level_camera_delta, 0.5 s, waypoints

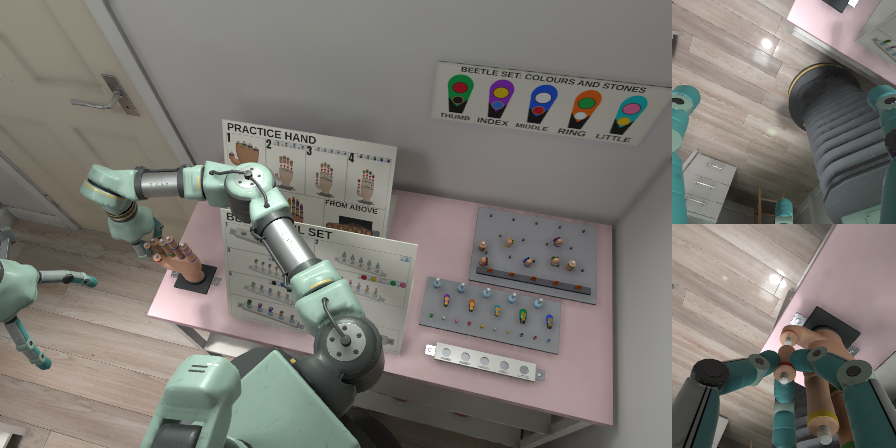R -522 998 527, -8 100 -3, 97 7 -25, 11, tips 0 -12 146, 12 8 146, -12 7 146. L -542 752 277, 0 100 0, 73 0 68, 142, tips 0 82 147, 71 -41 147, -71 -41 147. Base. Camera 1149, -7 87 49, 100 8 0

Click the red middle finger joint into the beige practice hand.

R499516500500500498509t500523486i468483474m531484476 L500500500500500500500 B500500500
